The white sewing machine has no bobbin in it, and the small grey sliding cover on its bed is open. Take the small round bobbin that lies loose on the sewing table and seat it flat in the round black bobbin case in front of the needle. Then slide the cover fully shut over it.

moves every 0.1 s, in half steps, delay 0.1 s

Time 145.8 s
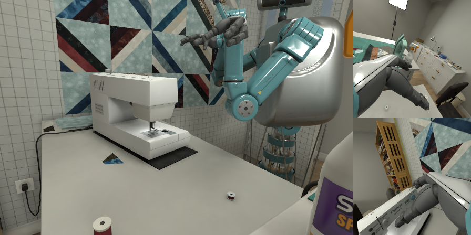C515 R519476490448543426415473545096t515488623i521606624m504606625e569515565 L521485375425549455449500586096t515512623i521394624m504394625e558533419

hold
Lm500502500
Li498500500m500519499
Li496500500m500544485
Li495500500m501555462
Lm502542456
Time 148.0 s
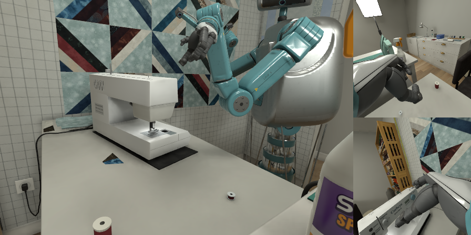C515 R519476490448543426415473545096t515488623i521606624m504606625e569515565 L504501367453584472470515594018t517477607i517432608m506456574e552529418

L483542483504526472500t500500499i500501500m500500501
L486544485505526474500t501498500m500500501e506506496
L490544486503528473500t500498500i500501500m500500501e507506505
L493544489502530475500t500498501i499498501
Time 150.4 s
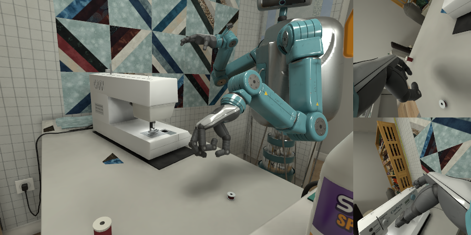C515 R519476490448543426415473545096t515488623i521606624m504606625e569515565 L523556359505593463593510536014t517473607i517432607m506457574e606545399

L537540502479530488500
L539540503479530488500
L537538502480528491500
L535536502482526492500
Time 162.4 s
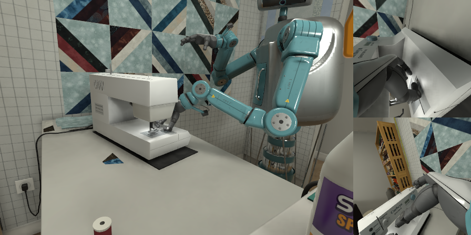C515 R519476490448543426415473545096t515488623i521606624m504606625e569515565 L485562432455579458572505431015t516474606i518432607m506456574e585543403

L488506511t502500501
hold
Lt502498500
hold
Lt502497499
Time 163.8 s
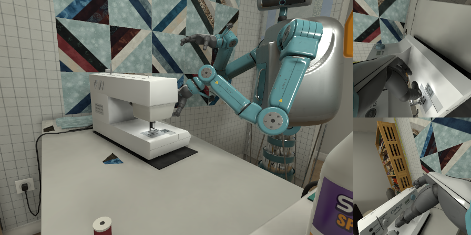C515 R519476490448543426415473545096t515488623i521606624m504606625e569515565 L493548439457579456572500431013t518473606i518432607m506456574e581544407

hold
hold
hold
hold
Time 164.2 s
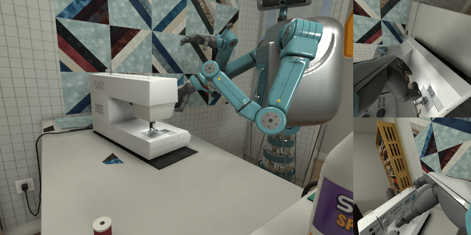C515 R519476490448543426415473545096t515488623i521606624m504606625e569515565 L496545441457579456572500431014t517473606i518432607m506456574e580544409

hold
hold
hold
hold
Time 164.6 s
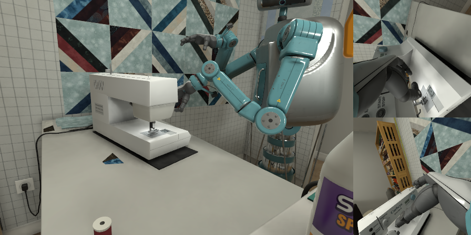C515 R519476490448543426415473545096t515488623i521606624m504606625e569515565 L496545441457579456572500431014t517473606i518432607m506456574e580544409

hold
hold
hold
hold
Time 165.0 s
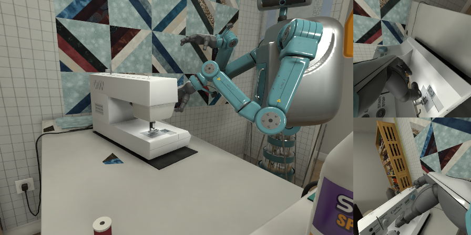C515 R519476490448543426415473545096t515488623i521606624m504606625e569515565 L496545441457579456572500431014t517473606i518432607m506456574e580544409

done
